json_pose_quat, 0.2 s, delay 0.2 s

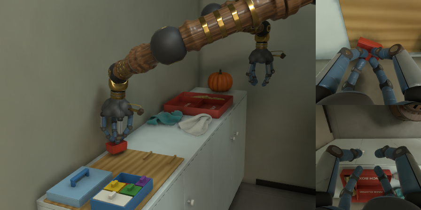R 372 -530 947, 0 0 -100, 70 71 0, 51, tips 0 -35 179, 35 0 179, 0 35 179, -35 0 179. L 821 201 843, 13 0 -99, -69 72 -8, 25, tips 0 22 178, 15 0 178, 1 -23 178, -15 0 178. Base. Camera 59 1326 1391, 43 -86 -29, -90 -44 -4
{"right": {"position": [0.372, -0.530, 0.947], "rotation": [0.000, 0.381, 0.925, 0.000], "gripper": 0.051, "thumb": [0.000, -0.035, 0.179], "index": [0.035, 0.000, 0.179], "middle": [0.000, 0.035, 0.179], "ring": [-0.035, 0.000, 0.179]}, "left": {"position": [0.821, 0.201, 0.843], "rotation": [0.059, -0.371, 0.926, -0.021], "gripper": 0.025, "thumb": [0.000, 0.022, 0.178], "index": [0.015, 0.000, 0.178], "middle": [0.001, -0.023, 0.178], "ring": [-0.015, 0.000, 0.178]}, "base": [0.000, 0.000, 0.000]}

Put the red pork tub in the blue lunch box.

{"right": {"middle": [0.000, 0.036, 0.179]}, "left": {"position": [0.804, 0.216, 0.848], "rotation": [0.059, -0.353, 0.934, -0.023], "gripper": 0.010, "thumb": [0.000, 0.015, 0.174], "index": [0.004, 0.000, 0.171], "middle": [-0.002, -0.011, 0.172], "ring": [-0.001, 0.000, 0.170]}}
